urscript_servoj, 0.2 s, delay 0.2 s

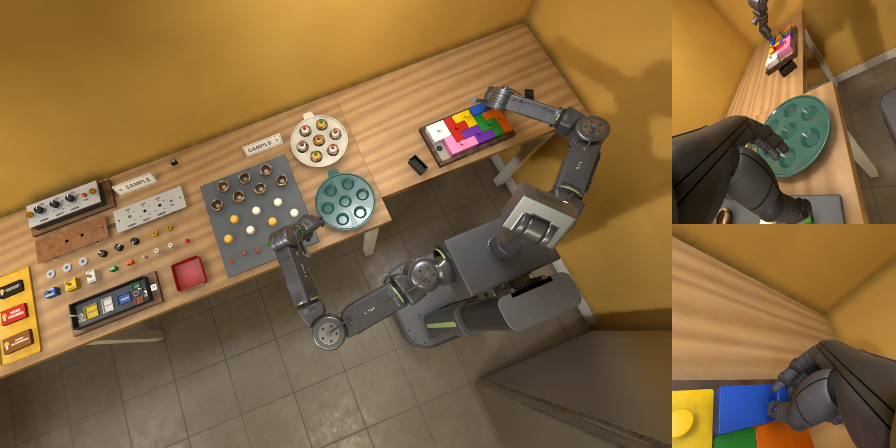R joints 95 56 -106 91 53 -71 85, 602 -367 893, 1 -2 -100, 77 -64 2, 7, tips 12 29 104, 18 49 105, 4 49 105, -7 27 56, -16 28 53. L joints 101 104 -93 105 -59 79 119, 354 449 973, 0 0 -100, -49 87 0, 53, tips 13 -7 105, 18 -73 106, 3 -73 105, -7 -28 56, -16 -28 52. Torso joints 659. Base. Camera 3 449 2175, 28 -6 -96, -38 -93 -5
servoj([1.6544, 0.9836, -1.8464, 1.5956, 0.9334, -1.2391, 1.4767]) # right
rq_move(231) # right
set_thumb([0.012, 0.029, 0.104]) # right
set_index([0.018, 0.049, 0.105]) # right
set_middle([0.004, 0.049, 0.105]) # right
set_ring([-0.007, 0.027, 0.056]) # right
set_little([-0.016, 0.028, 0.053]) # right
servoj([1.7586, 1.8136, -1.6173, 1.8300, -1.0239, 1.3770, 2.0846]) # left
rq_move(87) # left
set_thumb([0.013, -0.007, 0.105]) # left
set_index([0.018, -0.073, 0.106]) # left
set_middle([0.003, -0.073, 0.105]) # left
set_ring([-0.007, -0.028, 0.056]) # left
set_little([-0.016, -0.028, 0.052]) # left
set_torso([0.659])
set_base([0.000, 0.000, 0.0000])

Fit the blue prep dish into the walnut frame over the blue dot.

servoj([1.6276, 0.9777, -1.8492, 1.5842, 0.9152, -1.2179, 1.4912]) # right
rq_move(255) # right
set_thumb([0.013, 0.037, 0.102]) # right
set_index([0.016, 0.042, 0.103]) # right
set_middle([0.004, 0.047, 0.104]) # right
set_ring([-0.008, 0.027, 0.056]) # right
rq_move(86) # left
set_ring([-0.007, -0.027, 0.057]) # left
set_little([-0.016, -0.028, 0.053]) # left
set_base([0.000, 0.000, -0.0001])
